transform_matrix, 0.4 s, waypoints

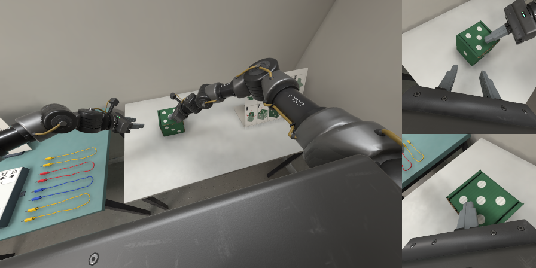R 659 16 140, 37 60 -71, 86 -51 1, 0. L 607 176 208, 41 -53 -74, -79 -61 0, 50. Base. Camera 119 -17 754, 53 -14 -84, -26 -97 0
right matrix: 0.359 0.859 0.366 0.659 0.610 -0.513 0.604 0.016 0.706 0.006 -0.708 0.140; gripper: 0.000
left matrix: 0.453 -0.792 0.410 0.607 -0.591 -0.611 -0.528 0.176 0.668 -0.003 -0.744 0.208; gripper: 0.050
base: 0.000 0.000 0.000

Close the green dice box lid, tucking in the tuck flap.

right matrix: 0.406 0.827 0.389 0.637 0.599 -0.562 0.570 -0.051 0.690 0.002 -0.723 0.181; gripper: 0.050
left matrix: 0.453 -0.792 0.410 0.607 -0.591 -0.611 -0.527 0.175 0.668 -0.004 -0.744 0.208
